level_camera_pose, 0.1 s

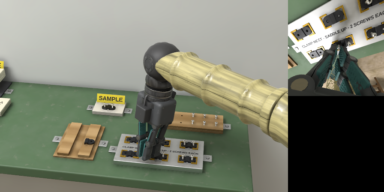R 14 686 832, -13 98 -12, 66 -1 -75, 8. Camera 1533, 0 54 84, 100 0 0
R503671458487598488566499425008

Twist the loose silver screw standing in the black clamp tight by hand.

R503671460483598495526499403007
